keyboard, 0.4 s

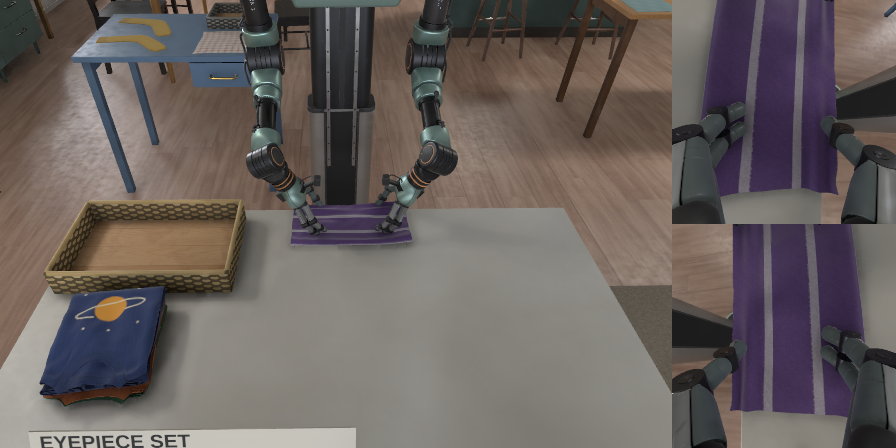R -46 842 995, 52 84 14, 3 15 -99, 80, tips 0 -49 145, 12 47 147, -12 48 147. L 125 842 1000, -52 84 11, -3 -15 99, 79, tips 0 49 145, 12 -47 147, -12 -49 146. Base. Camera 872, 0 66 75, 100 0 0

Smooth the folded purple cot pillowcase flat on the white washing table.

R> s11 z2 L> s11 z2 middle 0 0 1
